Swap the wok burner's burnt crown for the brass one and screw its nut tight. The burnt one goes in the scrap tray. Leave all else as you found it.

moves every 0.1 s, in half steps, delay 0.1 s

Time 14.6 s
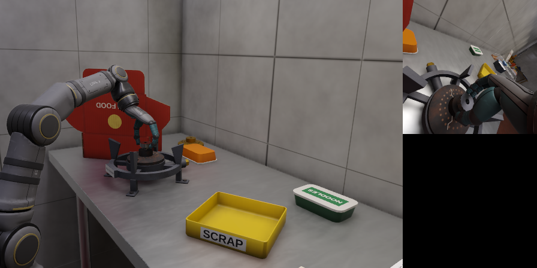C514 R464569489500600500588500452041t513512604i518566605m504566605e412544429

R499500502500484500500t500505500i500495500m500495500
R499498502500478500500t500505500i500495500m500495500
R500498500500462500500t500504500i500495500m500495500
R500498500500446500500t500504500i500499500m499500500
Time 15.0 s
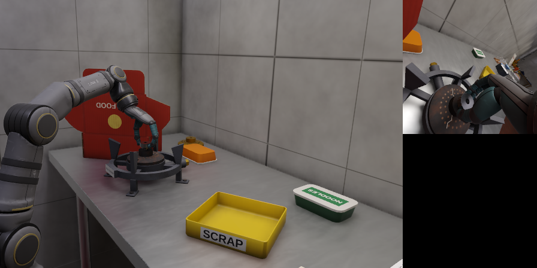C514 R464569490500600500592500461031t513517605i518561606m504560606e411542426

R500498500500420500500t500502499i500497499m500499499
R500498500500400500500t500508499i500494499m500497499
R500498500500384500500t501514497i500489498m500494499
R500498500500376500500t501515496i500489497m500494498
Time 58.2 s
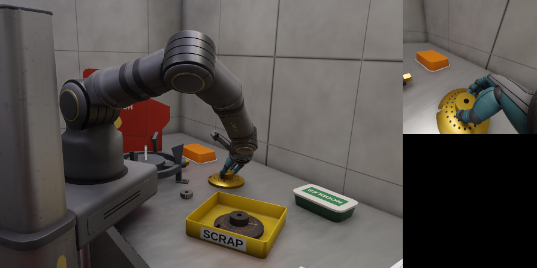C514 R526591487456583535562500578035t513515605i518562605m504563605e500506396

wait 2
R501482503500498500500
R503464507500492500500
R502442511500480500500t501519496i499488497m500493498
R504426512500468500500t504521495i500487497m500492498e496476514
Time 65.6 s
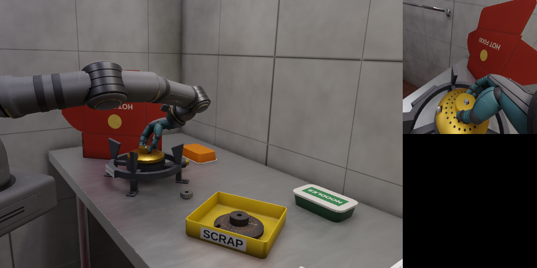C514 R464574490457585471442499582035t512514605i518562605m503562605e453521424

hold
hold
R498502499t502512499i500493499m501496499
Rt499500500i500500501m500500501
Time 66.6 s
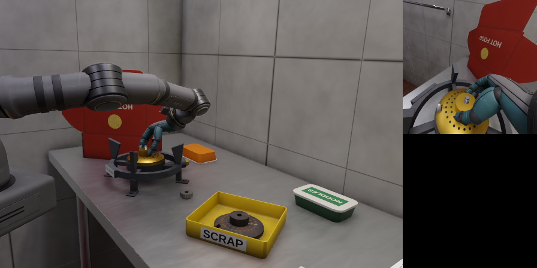C514 R464574490457585471442499582043t513511605i518566606m503566606e453521424

R509424489505508492500t500497500e503452459
R521406475511516483500
R541410452516522475500
R558426433518526469500
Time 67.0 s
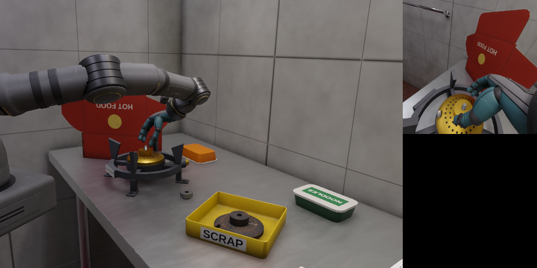C514 R466563488460588475446499584053t512506605i518572606m503572606e454512416

R573446418517528466500
R581458412517530463500
R584466409515530462500
R584468409514530461500
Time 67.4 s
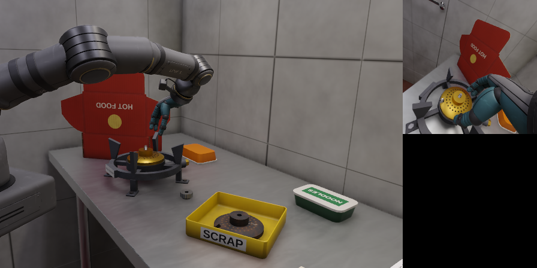C514 R477555477474596489459499591053t512506605i518572606m503572606e451501398

R582472411511530462500
R579472416510528463500e464468424
R569476428507522471500
R554482442504514479500
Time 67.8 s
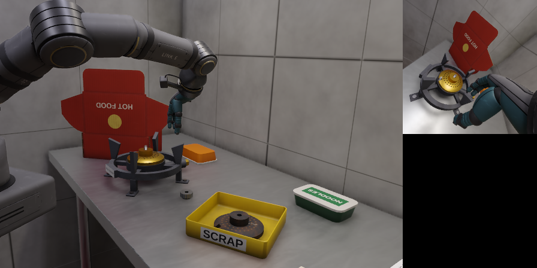C514 R491550463493600498474500596053t512506605i518572606m503572606e446495386

R535488465
hold
hold
R503498499
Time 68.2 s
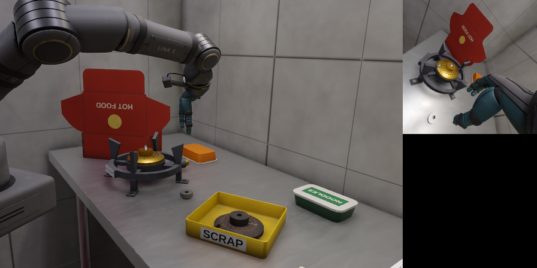C514 R496548457500600500478500598053t512506605i518572606m503572606e445495384

hold
hold
hold
R499508502
R500520500e499518497
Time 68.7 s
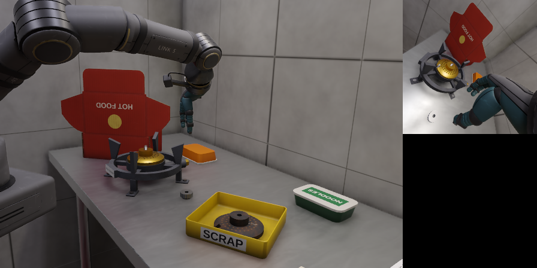C514 R497548457500600500478500598053t512506605i518572606m503572606e445495384

R500536500e499536497
R500552500e499552497
R499564502e501560498
R499568502e501560498
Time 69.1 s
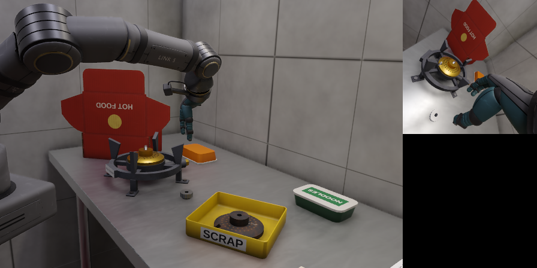C514 R496557457500600500478500598053t512506605i518572606m503572606e445501383

R499562502e500558500
R499560502e500558500
R499558502e500558500
R502556501e500558500
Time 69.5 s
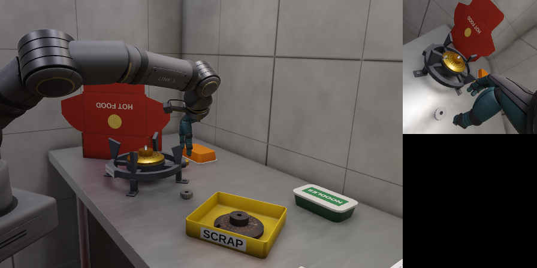C514 R496565457500600500478500598053t512506605i518572606m503572606e445510383

R502556501e500556500
R502554501e500554500
R499552502e498552499
R499552502e498554499
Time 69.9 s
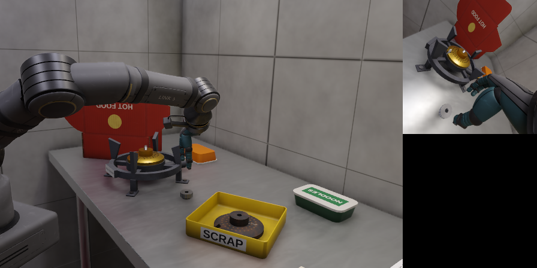C514 R497574457500600500478500598053t512506605i518572606m503572606e445519383

R499554502e498556499
R500554500e498556499
R500552500e498556499
R500544500e497552501
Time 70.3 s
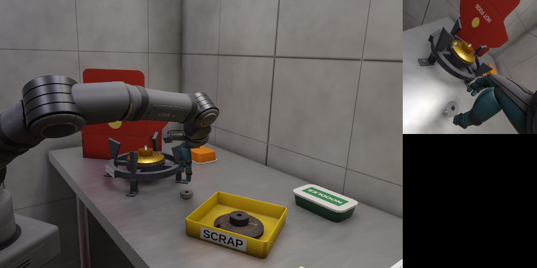C514 R496583457500600500478500598053t512506605i518572606m503572606e445527383

Re497540501
R501514503
hold
hold
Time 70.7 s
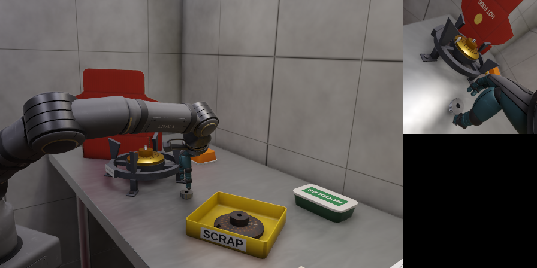C514 R496586457500600500478500598053t512506605i518572606m503572606e445532384

hold
R500506500t500499500i500501500m500499500
R499522502t500503500i500497500m500495500
R501540503
R501552503i500496500m500495500
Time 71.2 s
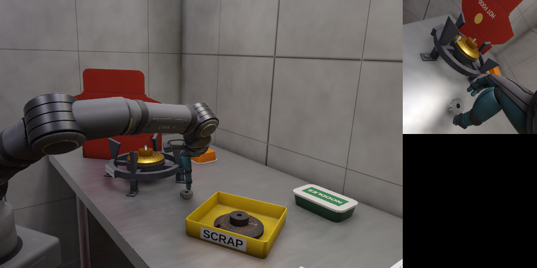C514 R496588457500600500478500598049t513508605i518570606m503569606e445533383

R501554503502502501500t500503500i500496500m500495500
R501540503i500496500m500494500
Rt500503500i500495500m500494500
R500508500500500500500t500503500i500495500m500494500
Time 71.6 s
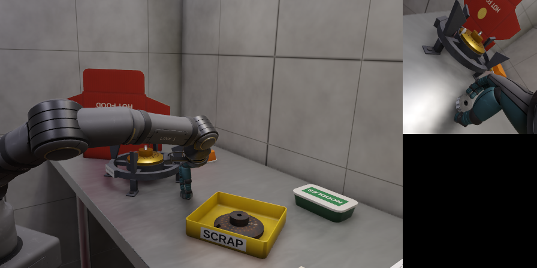C514 R497595458499600500479499598041t513510605i518566606m503563606e446536383

Rt500504500i500494500m500494500
Rt500505500i500494500m500494500
Rt500505500i500493500m500494500
Rt500501499i500493499m500499499
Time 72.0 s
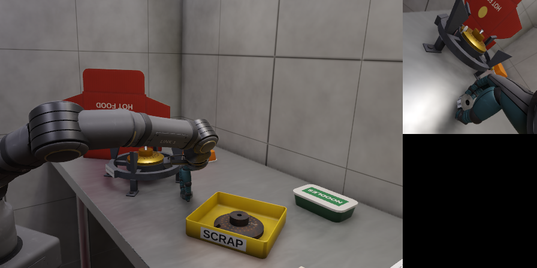C514 R497595457500600500478500598030t513514605i518558606m503556606e446536383

Rt500502499i500497499m500498499
Rt500510499i500496499m500497499
R501500503t501517497i500493498m500495498
Rt501518497i499491498m500494498
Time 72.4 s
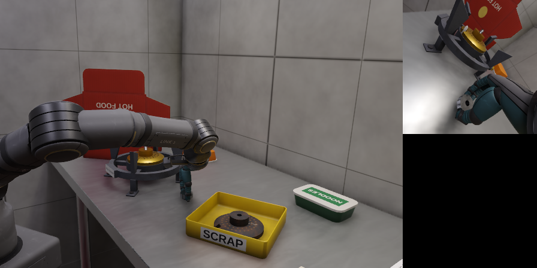C514 R497595457500600500478500598029t513515605i518557606m503555606e446536383

Ri499490497
R500496500
R500478500500504500500
R500452500500508500500m501494498
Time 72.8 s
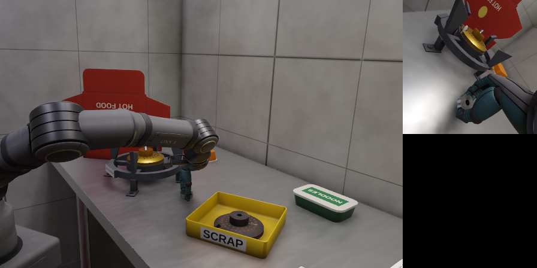C514 R497595458499600500478500598027t513516605i518556605m503555605e446535383

R499418502500522500500
R499390502500534500500
R493374507500544500500t501518496i500489497m500493498
R485370516500550500500t501519496
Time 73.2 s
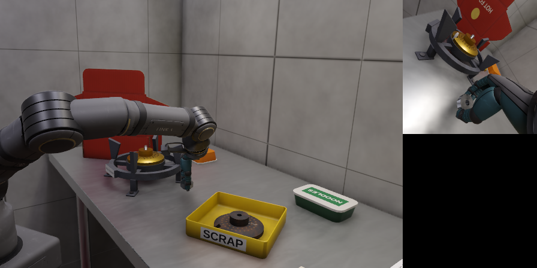C514 R497580458500600500493500600027t513516605i518556605m503555605e441527383

R464382536500552500500
R443404558500554500500
R422436578500554500500
R409466591500554500500e402426555
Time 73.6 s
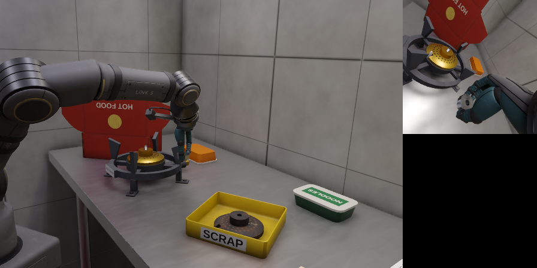C514 R490564465500600501521500598027t512516605i518556605m503555606e428514387

R403486597499554502500e397434566
R400498597499554502500e394444579
R402502596500552500500e392456585
R406506592500550500500
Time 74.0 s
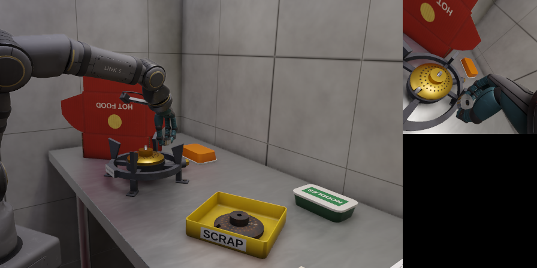C514 R477562477500600500545500589027t512516605i518556605m503555606e412505398

R425516575500540500500
R446524553500528500500
R470522531
hold
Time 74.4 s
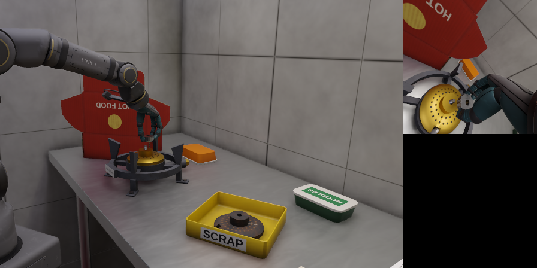C514 R465565489500600500562500578027t512516605i518556605m503555606e404503406

hold
hold
hold
hold
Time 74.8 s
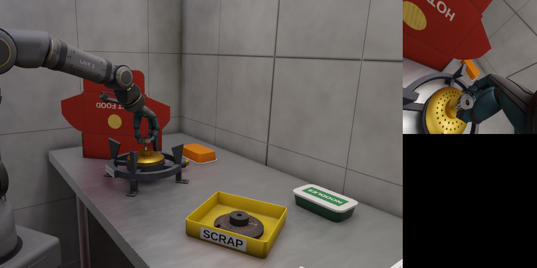C514 R464566490500600500564500577027t512516605i518556605m503555606e404503406

hold
R502500501t502519496
R504502501
hold
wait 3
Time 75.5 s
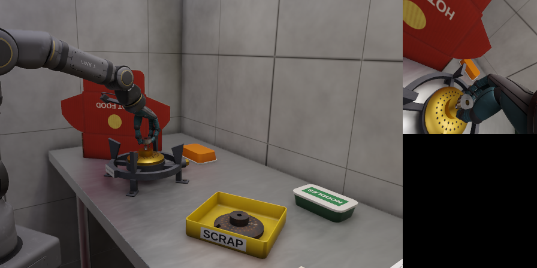C514 R464566490500600500564500577027t513516605i518556605m503555606e405503406

R502502501
R503506502
R503510502
R502514501
R500516500
R500516500
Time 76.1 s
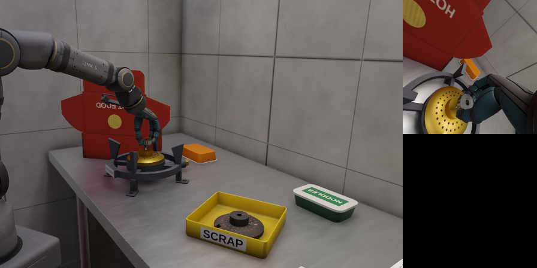C514 R465568490500600500564500577027t513516605i518556605m503555606e406503406

R502512501
hold
hold
hold
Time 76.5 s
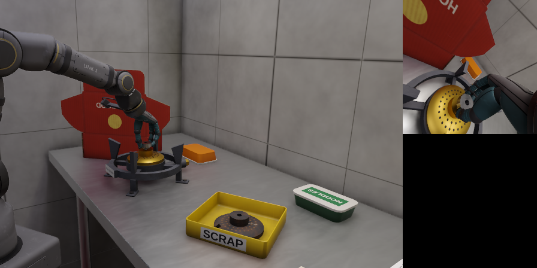C514 R465570490500600500564500577027t513516605i518556605m503554606e407503406

hold
R501500498500512500500
R501500498500526500500
R501502498500546500500
R501502498500562500500
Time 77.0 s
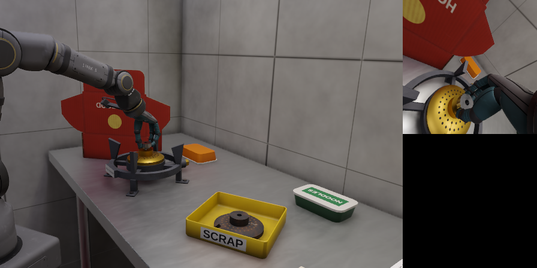C514 R465570490500600500569500573027t513516605i518556605m503554606e405503407

R501500498500586500500
R501500498500608500500
R500500500500624500500
R502500501499628497500
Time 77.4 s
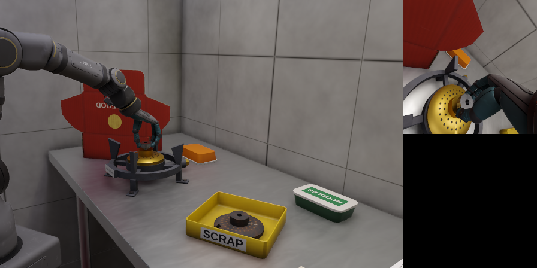C514 R465570490498600500593502536027t513516605i519557606m503555606e408504411

R502500501499618497500
R501500503498598496500e562538562
R501500503499566497500
R501500503498536499500
